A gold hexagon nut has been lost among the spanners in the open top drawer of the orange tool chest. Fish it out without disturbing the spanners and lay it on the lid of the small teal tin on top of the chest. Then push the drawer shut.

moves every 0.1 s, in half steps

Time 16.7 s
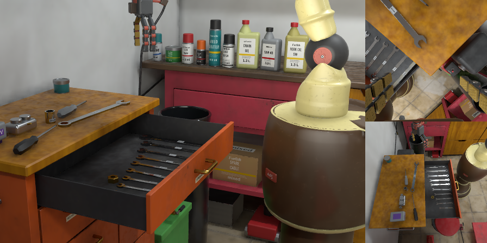C517 R464568688501600500463500593132e553469644

R504496498500500500483
R503502490500502502500
R503510475501504504466
R502520455499508508500
R502528437499510510460
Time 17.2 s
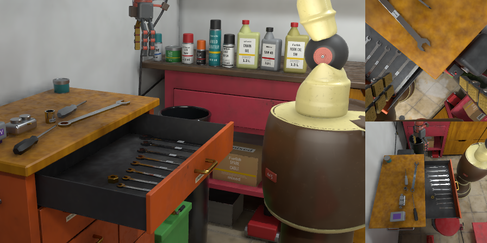C517 R464572681497600500467499594129e555468641

R502536423500512512460
R501544413498514514460
R500548407498516516460
R500548407498516516460
R500546407498514516460
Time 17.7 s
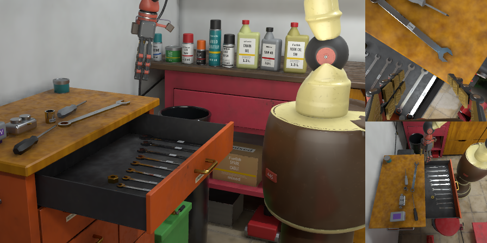C517 R463586658484599501481496598087e560464632

R500548407498514516463
R502548407496516517500
R502548405496516517500
R500548405498516516500
R500548405498516516500
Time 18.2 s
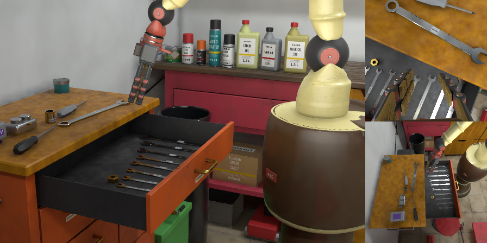C517 R462600633470595504497495600054e562465622

R500548405496514517500
R500548407496514517500
R502546409498514516500
R502544409498514516500
R500544409498514514500
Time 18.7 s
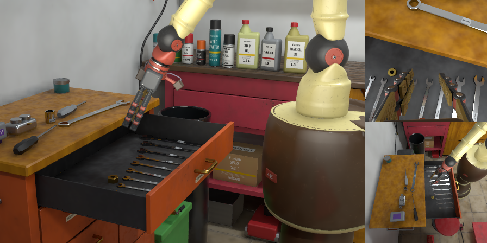C517 R462613609457590508511497599054e560471612

R500546409496516515500
R500548409496516517500
R502548409498514516500
R501544413498514516500
R500538425498512514500
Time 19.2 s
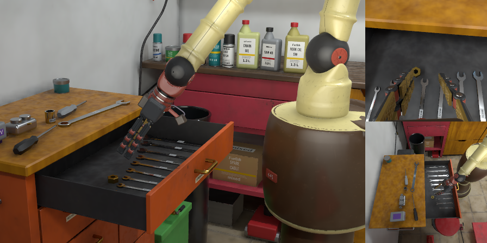C517 R461626585447584514526500597054e567493602

R501530443498510512500
R499520462499506508500e495534476
R499510480499504504500e488516483
R499502492e491506491
Re496504497
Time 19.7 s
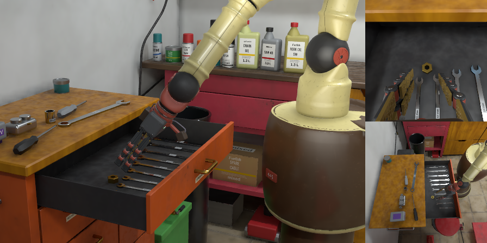C517 R461631577444581516530502595054e568501597

hold
hold
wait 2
R501494504
R501494506
hold
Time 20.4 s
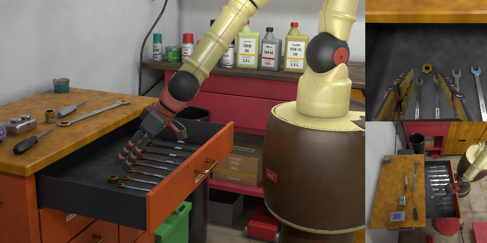C517 R461630578444581516530502595054e568501597

hold
hold
R491508505
R479520509
R468536514
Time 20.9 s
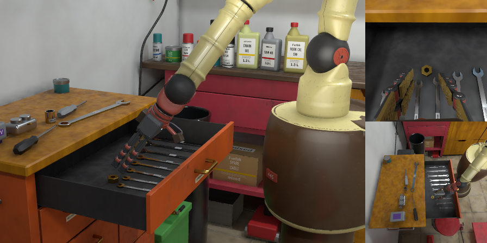C517 R458634579444581516530502595054e565503597

R462542515
R466540515500498502500
R474530514
R483520510
R489512506
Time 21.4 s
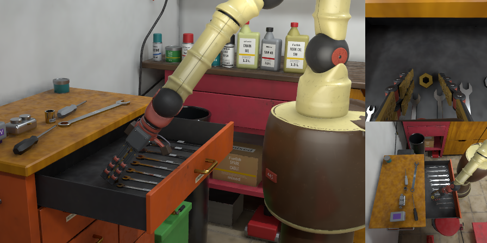C517 R450643582443581516530502596054e558512596

R493504505
R498500502
R502498502
R502496502500500500460
R502496502500500500460
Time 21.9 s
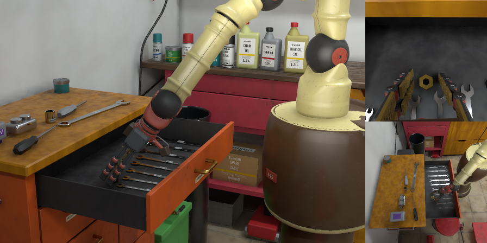C517 R449644582443581516529502596054e557513596

R502498502500500500460
hold
R500496502
R501496504500500500460
R502498504500500500460
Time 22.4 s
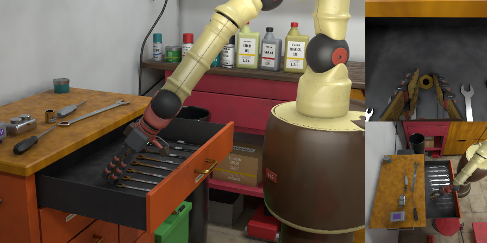C517 R449644582443581516529502596029e557513596

R502498502
hold
hold
hold
hold
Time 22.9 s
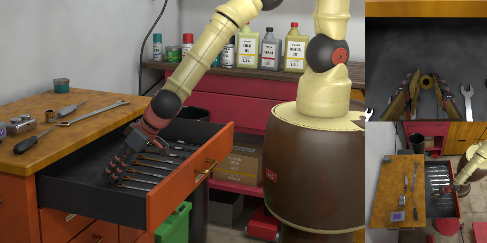C517 R449644582443581516529502596029e557513596

hold
hold
R510482501
R516464498
R514434502
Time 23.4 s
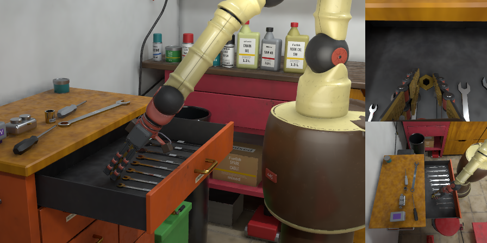C517 R451639582443581516529502596028e559510597

R511416509500502500500
R502400518
R491394525
R485390528500504498500
R482392533
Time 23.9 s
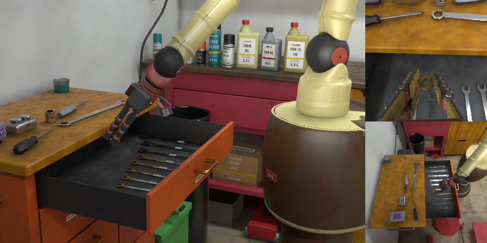C517 R450613587443581516531503595028e565492601

R477398543500502500500
R471408556500502500500
R465422571500504500500
R458436582
R453452591
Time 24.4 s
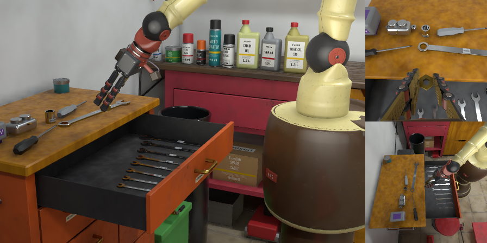C517 R441593604444581517532503595028e566480607

R452462595500502502500
R452474597500504502500
R452480597
R452488597502502502500
R452492597502502502500
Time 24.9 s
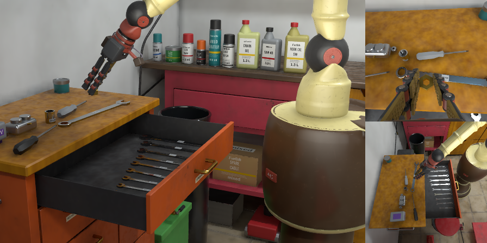C517 R428589630444581518534503594028e557478616

R450492597
R450492597500502502500
R452492597
R454492597502504502500
R454492597
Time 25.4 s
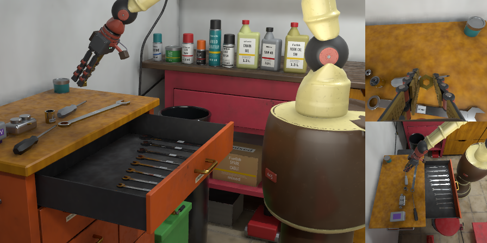C517 R414588656445581519536503593028e545482626

R452494595
R452494595500502502500
R452492595
R454492595
R454492595502502502500
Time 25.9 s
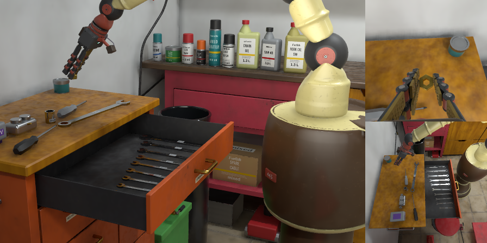C517 R400587682445581519537503593028e533491639

R454494595
R454494595500504502500
R454494595
R454492593
R460492582502502504500
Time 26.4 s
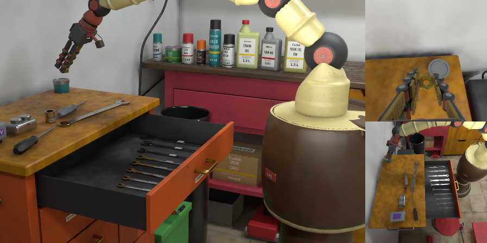C517 R387587708446582520539503592028e521508653

R466492567
R478492547
R488494530
R498494512
R502494502
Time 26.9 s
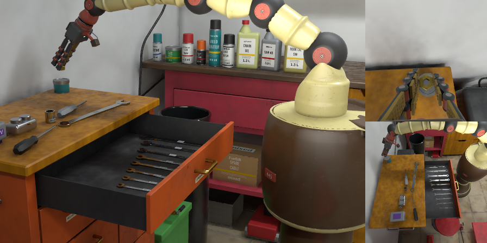C517 R382587718445581521539503592028e515521659

hold
hold
hold
hold
R506494497
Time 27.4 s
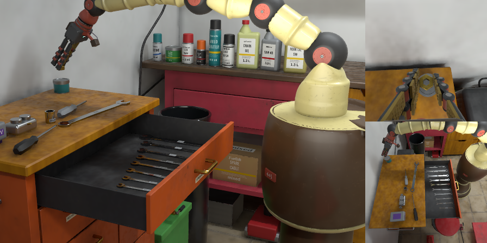C517 R381587718445581521539503592028e515521659

R509494495
hold
hold
hold
R504498498
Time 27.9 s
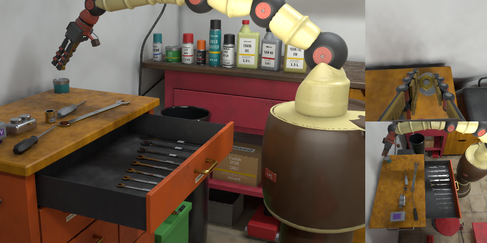C517 R382587717445581521539503592028e516520659

R500510500
R499526504
R499540504
R500538502
R504528499
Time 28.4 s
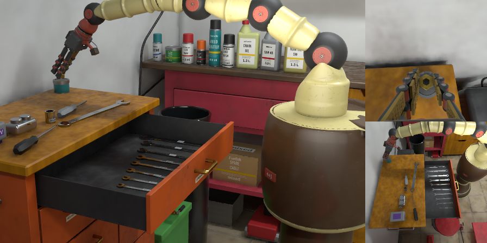C517 R381596718445581521539503592028e514525660

R506514497500500500519
R506504497
hold
hold
hold
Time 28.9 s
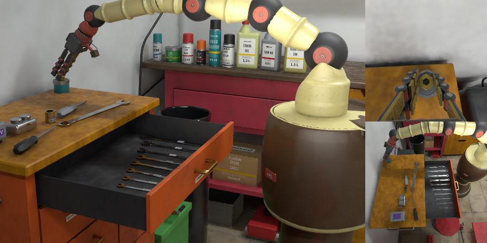C517 R381597718445581521539503592033e514527660

hold
hold
hold
hold
hold
R510480497
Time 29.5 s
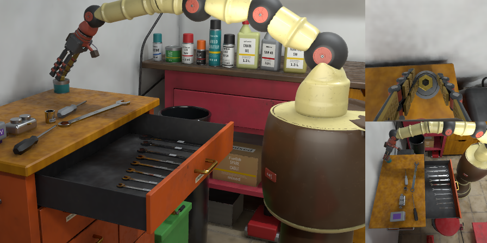C517 R381597718445581521539503592047e513527660

R515462492
R529442474
R546440454500500498500
R562448432
R570466418499500496500
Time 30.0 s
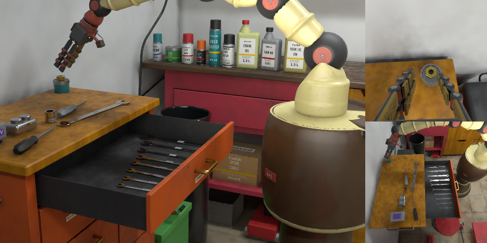C517 R389586710445581521539503592048e522507654

R573482412497500494500
R574492414497500492483
R576500414
R575502412497500494466
R575502412
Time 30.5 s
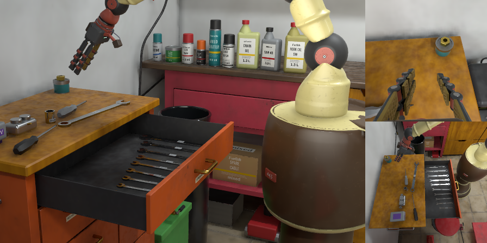C517 R409585686448583520539503592048e537487641

R575504412499500494460
R575508412499500494460
R573510412498500496460
R575510412498500496500
R575510412
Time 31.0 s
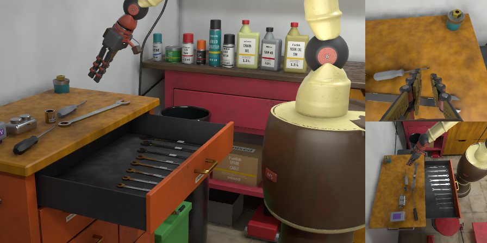C517 R429588663450584520540502592015e551476629

R576510414498500496500
R576512414497500494500
R573512412
R573514412499500494500
R575514412497500494500
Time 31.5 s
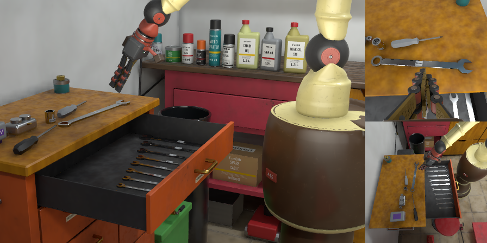C517 R448592640452586519540501592000e566471619

R575512412
R575512412498500496500
R574512414497500494500
R574512414
R573512412497500494500
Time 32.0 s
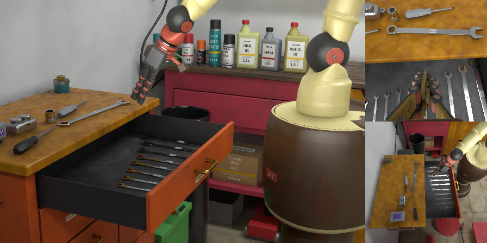C517 R468596616455587518540502592000e580470613

R575512412
R574512414498498496500
R576514414497498494500
R574514414
R574514414497500494500
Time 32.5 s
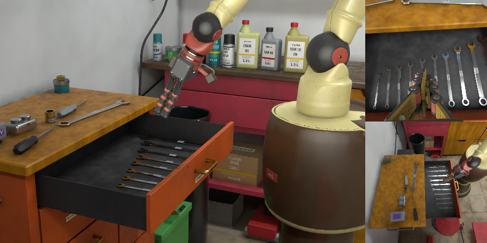C517 R488600593457589517539501592000e592471609

R574514414
R574520414497500494500
R572526414
R568536417497500494500
R564546419497500494500
